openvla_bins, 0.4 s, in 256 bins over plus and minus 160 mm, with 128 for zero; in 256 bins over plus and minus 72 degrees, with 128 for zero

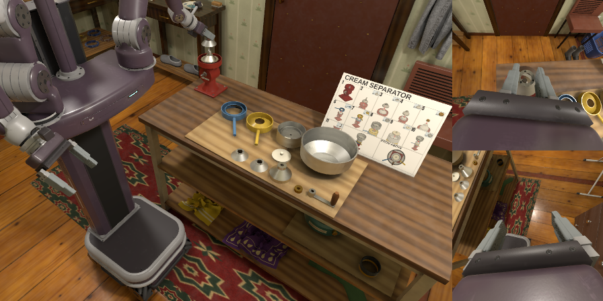R -385 69 839, 66 65 38, -23 66 -72, 94. L -82 -558 1537, 58 15 80, 64 53 -56, 34. Base. Camera 933, 1 -74 -68

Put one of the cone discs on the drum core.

128 128 128 128 128 128 255 129 145 144 129 128 128 87 128 128 128
